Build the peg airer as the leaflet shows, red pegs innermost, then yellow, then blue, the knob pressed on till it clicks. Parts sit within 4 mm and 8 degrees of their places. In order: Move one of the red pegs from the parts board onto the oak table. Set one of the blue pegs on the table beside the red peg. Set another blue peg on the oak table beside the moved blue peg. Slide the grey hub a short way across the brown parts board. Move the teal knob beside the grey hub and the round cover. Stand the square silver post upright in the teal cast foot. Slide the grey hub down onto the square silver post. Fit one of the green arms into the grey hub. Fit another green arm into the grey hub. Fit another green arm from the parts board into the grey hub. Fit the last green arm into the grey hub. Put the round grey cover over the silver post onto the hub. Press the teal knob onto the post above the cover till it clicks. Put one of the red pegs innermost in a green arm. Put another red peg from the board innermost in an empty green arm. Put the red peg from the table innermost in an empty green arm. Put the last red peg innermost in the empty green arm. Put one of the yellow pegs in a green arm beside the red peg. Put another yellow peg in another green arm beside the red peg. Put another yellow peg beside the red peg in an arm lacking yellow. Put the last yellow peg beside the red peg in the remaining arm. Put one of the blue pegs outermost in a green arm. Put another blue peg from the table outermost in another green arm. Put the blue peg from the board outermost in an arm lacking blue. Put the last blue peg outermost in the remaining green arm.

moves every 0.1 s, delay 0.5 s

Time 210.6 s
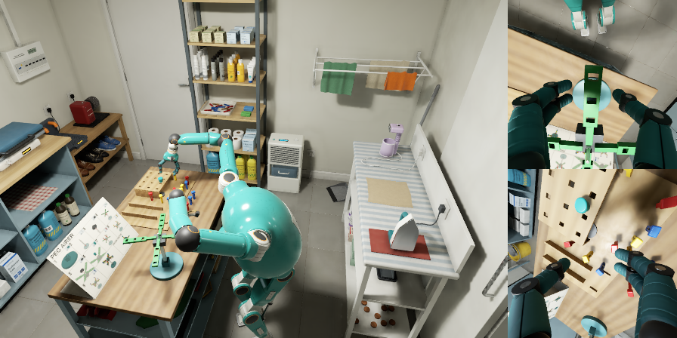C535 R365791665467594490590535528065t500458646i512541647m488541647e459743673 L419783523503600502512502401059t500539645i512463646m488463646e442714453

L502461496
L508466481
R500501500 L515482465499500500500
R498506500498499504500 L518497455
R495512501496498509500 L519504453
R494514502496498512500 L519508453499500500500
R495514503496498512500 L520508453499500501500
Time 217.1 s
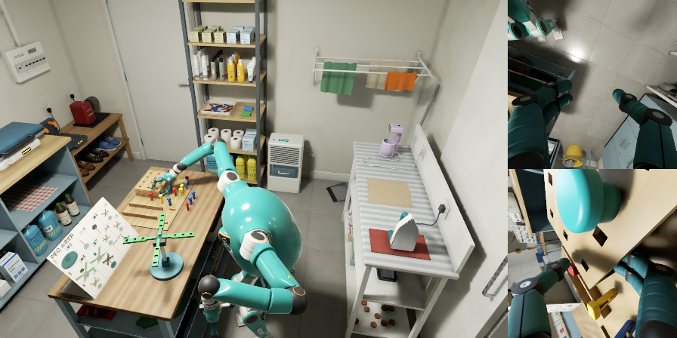C535 R343826662428562470557578524064t500458646i512539646m488539646e448750673 L464786412500600500513500401059t500539645i512463646m488463646e536748412

R510503508
R512503510i500508500m500508500
R513503511
R513503511
R513503512i500508500m500508500
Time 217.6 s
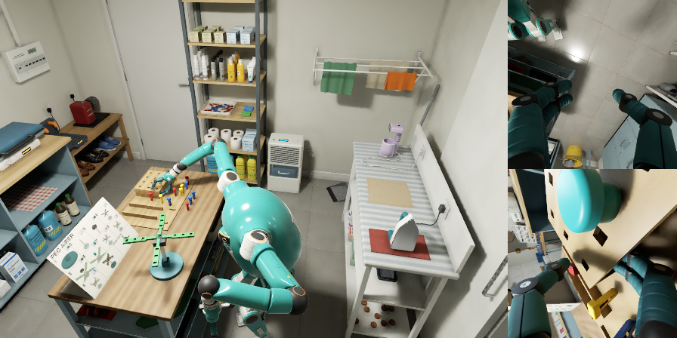C535 R343826662428562470557578524064t500458646i512540647m488540647e449750673 L464786412500600500513500401059t500539645i512463646m488463646e536748412

R514503512i500508500
R514503512m500508500
R514503512
R513503511i500508500m500508500
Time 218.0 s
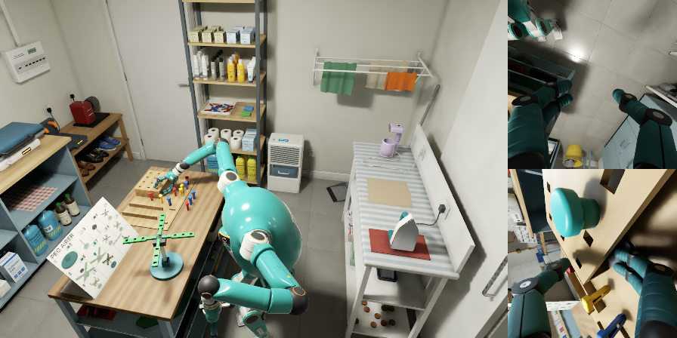C535 R348826665427562470557579524065t500458646i512540647m488540647e453751674 L464786412500600500513500401059t500539645i512463646m488463646e536748412

R512503511
R510503509
R508504507
R506504506
